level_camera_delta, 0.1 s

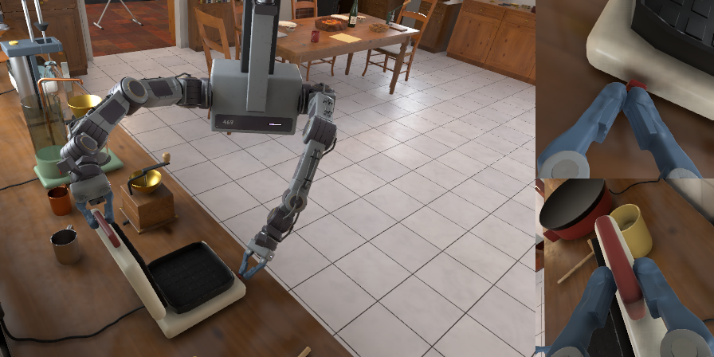R -294 566 634, 47 39 -79, -88 18 -44, 14. L 13 851 770, -50 61 -62, -78 0 63, 0. Camera 1791, 5 56 82, 100 -9 0

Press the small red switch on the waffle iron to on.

R497502500500503501486 L495499497500500500501
